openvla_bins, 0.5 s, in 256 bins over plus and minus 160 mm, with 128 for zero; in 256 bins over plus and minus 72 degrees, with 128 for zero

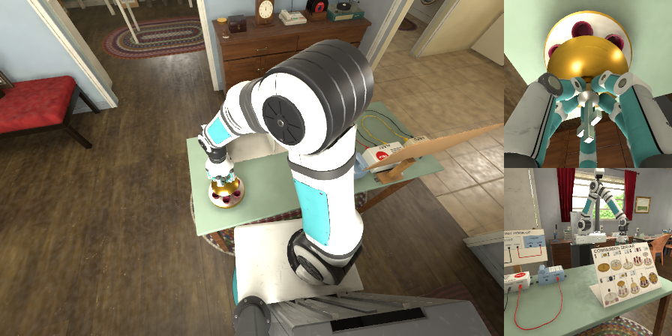R -120 42 789, 0 53 85, 52 72 -45, 21, tips 0 -18 148, 18 -6 147, 11 15 147, -11 15 147, -18 -6 147. Base. Camera 837, 0 -53 -85

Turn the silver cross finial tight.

129 129 130 128 141 148 4 128 142 119 108 133 114 117 111 114 141 112 114 147 134 115 128 128 128
